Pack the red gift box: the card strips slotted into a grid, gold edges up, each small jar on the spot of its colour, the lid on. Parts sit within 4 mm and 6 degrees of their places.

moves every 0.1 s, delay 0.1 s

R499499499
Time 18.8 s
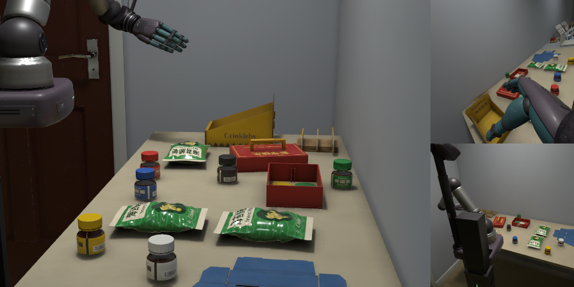C513 R472534716580555522534488407096t515488623i521606624m504606625r487607622l472604602e391457667

hold
Ri501500500r500489501l500498501
Ri502500500m501500500r500458494l502476507
Ri502500500m502500500r502437467l506446496
Rm502500500r503450448l507439468
Rr502477457l505462455
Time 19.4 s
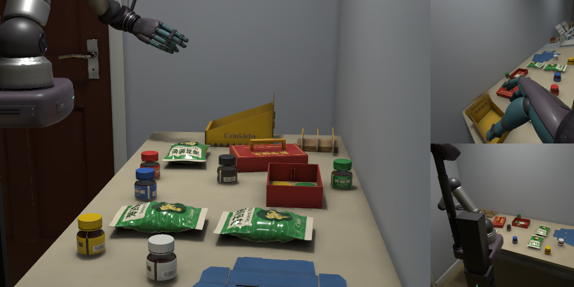C513 R472534716580555522534488407096t515488623i523605624m505606625r488562613l474576609e391457667

Rl501489465
Rl500500486
Rr500500498l500502495
Rr500500498l500501497 B501504500
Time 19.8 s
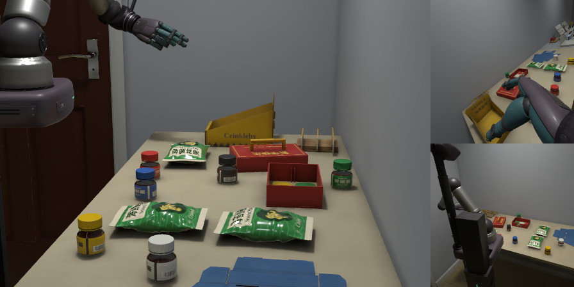C513 R472534716580555522534488407096t515488623i523606624m506606625r490539570l478538563e391457667

Rr500500498 B502515500
R500500500r500500498 B504530500
Rl501500499 B505542500
B506550500
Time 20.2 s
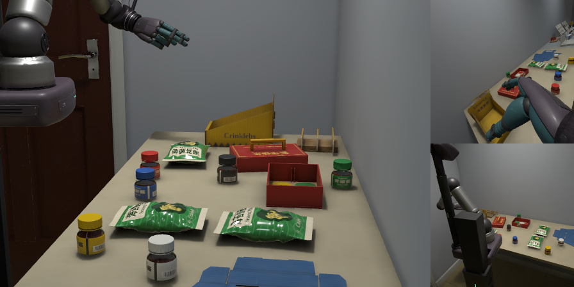C513 R473534724580555522534488407096t515488623i523606624m506606625r490539568l478539560e393457678

Rr500501499 B507551500
B506548500
Rr500501499 B505539500
B503527500
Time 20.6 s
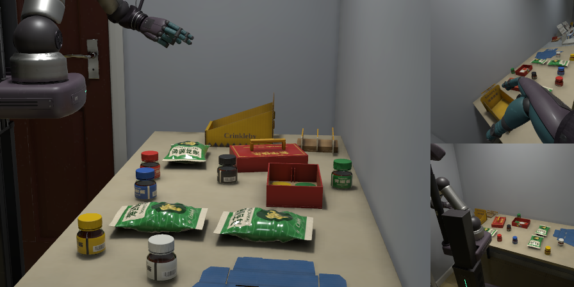C513 R475535746580555522534487407096t515488623i523606624m506606625r490540567l479539560e395457699

B502512500
hold
hold
hold
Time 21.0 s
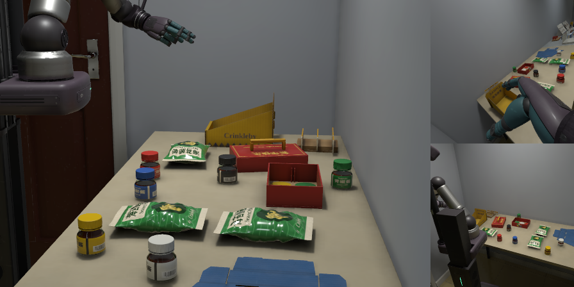C513 R476534751580555522534488407096t515488623i523606624m506606625r490540566l479539560e395456702

hold
hold
hold
hold
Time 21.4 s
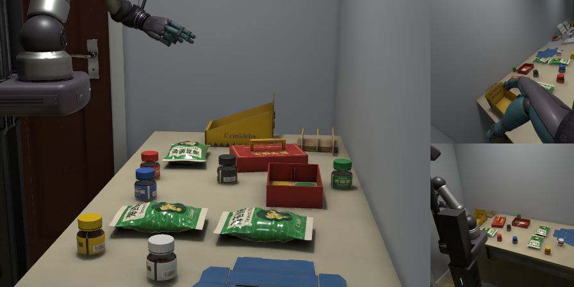C513 R476534750580555522534488407096t515488623i523606624m506606625r490540566l479539560e395457702

R505501495500498501500t500503501i500496501m500496500
R513504491500496502500t500512501i500485501m500488500
R525508484500493503500m500488500
R537512477499490505500t500512500i501489500m500488500
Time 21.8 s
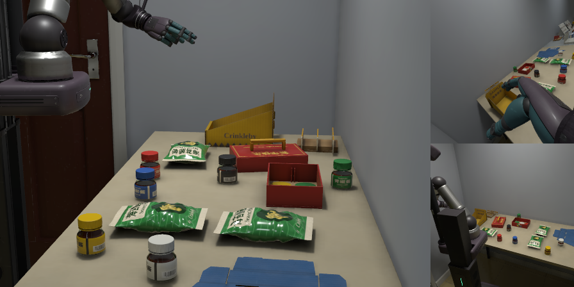C513 R478535750579556524536488407093t515492624i523599626m506601625r490540566l479539560e396456701

R550515470498486506500t500511500i501489500m500488500
R561518464498483508500t500513500i500488500m500488500
R566521460498481509500t500513500i500489500m500488500e526495485
R569522459497480509500t500511500i500488500m500488500
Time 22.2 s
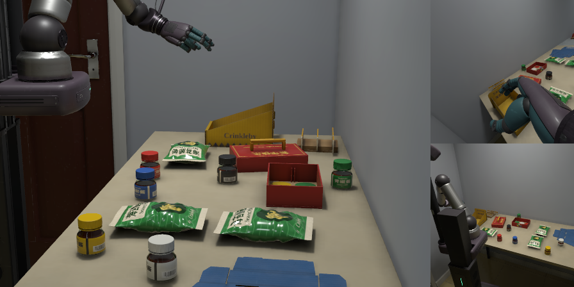C513 R493540742571561534550489414061t515508624i524582626m506585625r490540566l479539560e402454696

R569522459496480508500t500510500i500488500m500488500
R569522459496480508500t500509500i500489500m500488500
R569522459495480508500t500510500m500495500
R569522459495480508500t500505500m500495500
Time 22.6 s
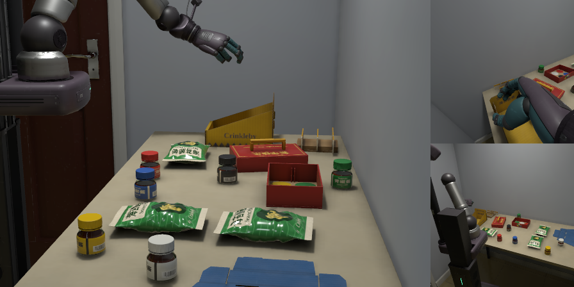C513 R517548729555569546570492429033t515521624i524568626m506570626r490540566l479539560e414454693

R568523459494480508500t501508498i499494498m500494498r500500499l500500499
R568523459494480507500t500503500i500499500m500497500l500499500
R569523459494480507500t501509498i499496499m500496499r500500499l500500499
R570522459494480506500t499499501i500503501m500501501r500500501l500500501
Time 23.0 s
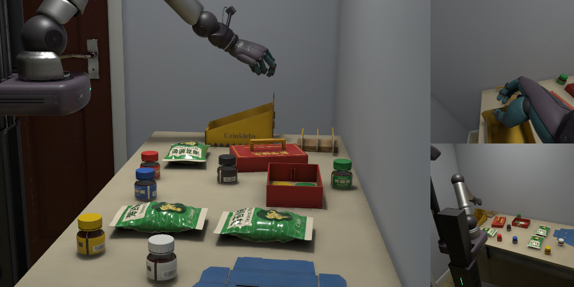C513 R540557716536578552585495448018t516530624i523562625m506563624r490540566l479539559e435460685

R569526460494481505500r500500501
R565532463494482504500t499496501
R557543467495484503500
R546552473495487502500
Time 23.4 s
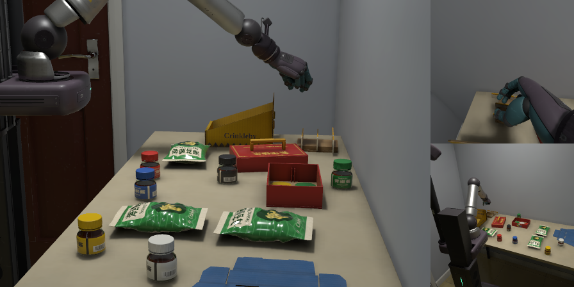C513 R566569702516584551596499472020t515529624i523565626m506564625r490540567l479539560e462479662

R532554481497491501500r500500499
R519549489498495500500
R509537494
R503525498
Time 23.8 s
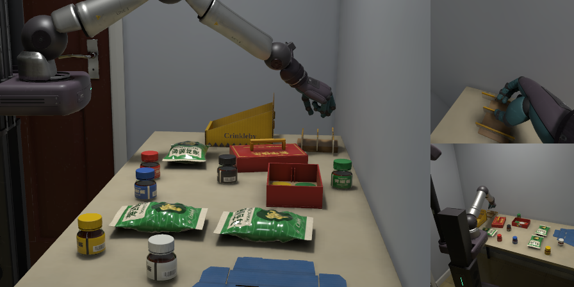C513 R576587696508587549598501483021t515529624i523565626m506564625r490540566l479539560e472497656

R501513498
hold
hold
R499499500
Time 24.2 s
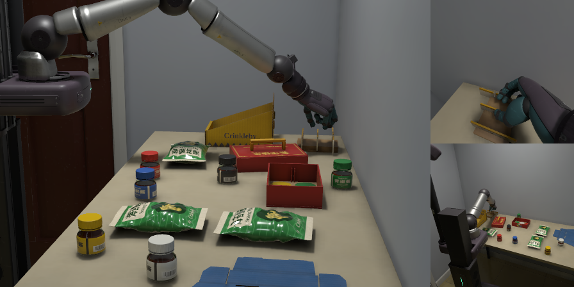C513 R577592695509587549598500483021t515529624i523565626m506564625r490540566l479539560e473500656

hold
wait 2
R498498499
R498498498
hold
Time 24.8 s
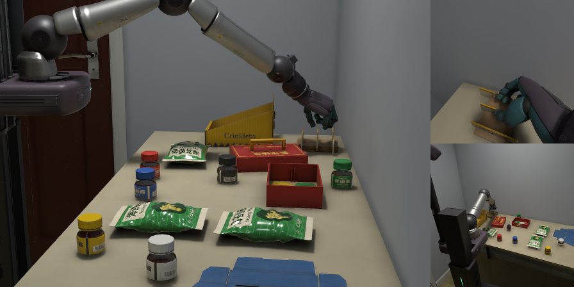C513 R577592695509587549598500482021t515529624i523565626m506564625r490540566l479539560e473500656

hold
hold
R498502501500499500500
R497507502
R497512502
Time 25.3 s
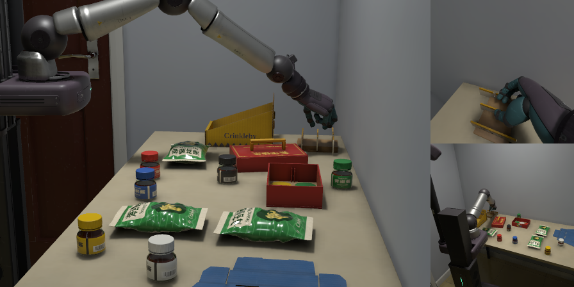C513 R577592695509587549599500483021t515529624i523565626m506564625r490540566l479539560e473500655

R498515501
R497515500
R495513500
R492509500
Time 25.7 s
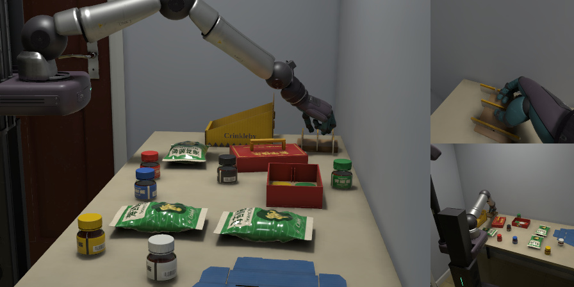C513 R576597696508587549599500483021t515529624i523565626m506564625r490540566l479539560e474503655

R489505501
R486501501
R485500502
R486500501
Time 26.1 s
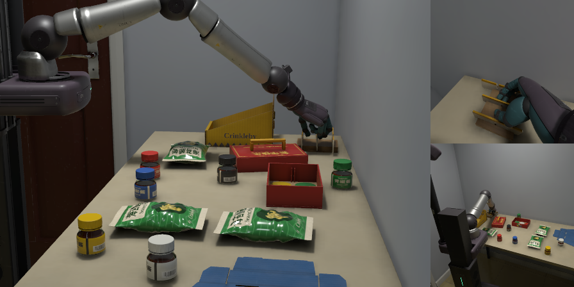C513 R573600697508587549599500483021t515529624i523565626m506565625r490540566l479539560e474502653

R488499502
R494496500
R499492499
R504486498
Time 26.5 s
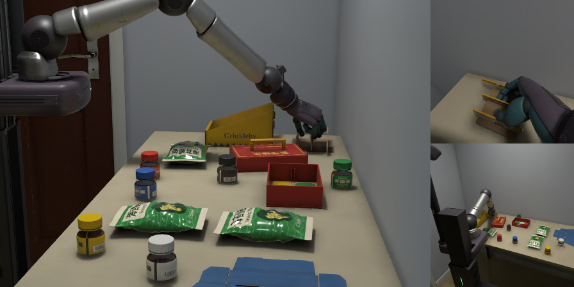C513 R569600697508587549599500483021t515529624i523565626m506565626r490540566l479539560e473500652

R507480498
R514480497
R521483496
R526490494
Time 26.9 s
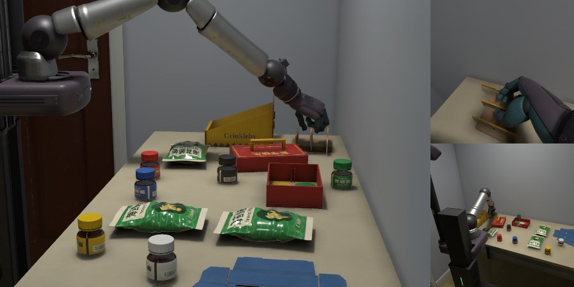C513 R572594697508587549599500483021t515529624i523565626m506565626r490540566l479539560e472498654

R527495494
R522498495
R516499496
R508499497
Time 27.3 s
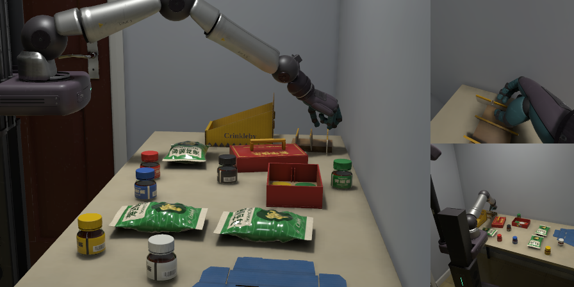C513 R581592695508587549599500483021t515529624i523565626m506565626r490540566l479539560e474504657

R503499499
hold
hold
hold
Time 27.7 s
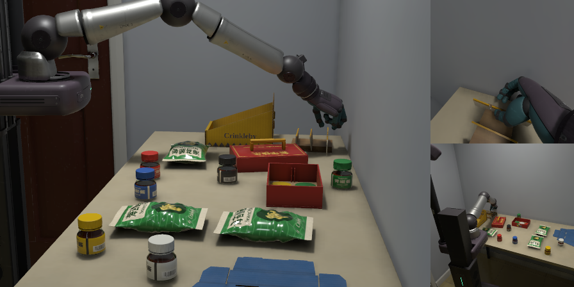C513 R584592695508587549599500483021t515529624i523565626m506565626r490540566l479539560e474507658

R499507499t500505500i500494500m500495500
R499516498501501500500
R499522498t500505500i500494500m500495500
R499522498t500504500i500494500m500494500
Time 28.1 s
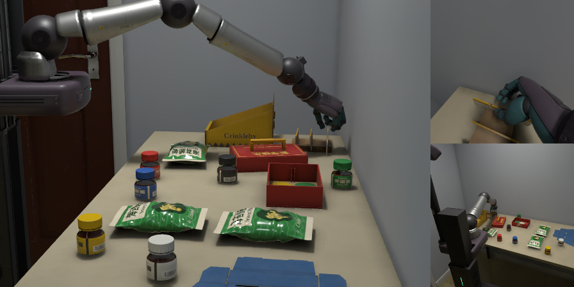C513 R584594695508587549599500483014t515532624i523561626m506561626r490540566l479539560e475509658

R499516499500501499500t500504500i500494500m500495500
R499510499t500504500i500493500m500494500
Rt500504500m500494499
R499501499t500505500i500496499
